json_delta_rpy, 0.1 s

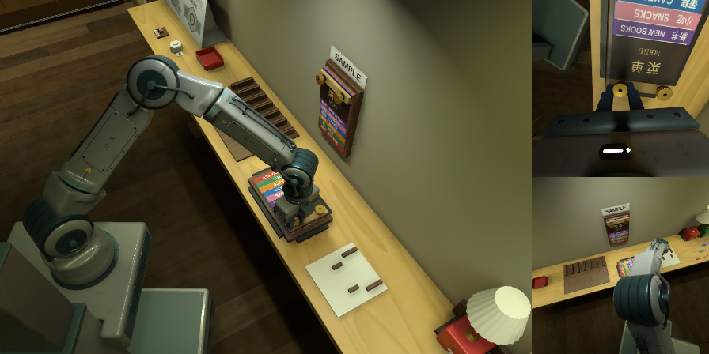R 173 -523 48, 0 1 -100, 65 -76 -1, 25. Base. Camera -407 -466 984, 61 2 -79, 1 -100 -1

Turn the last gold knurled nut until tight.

{"arm": {"rotation": {"roll": 0.0, "pitch": 0.0, "yaw": -11.4}, "grip": 0.00}}
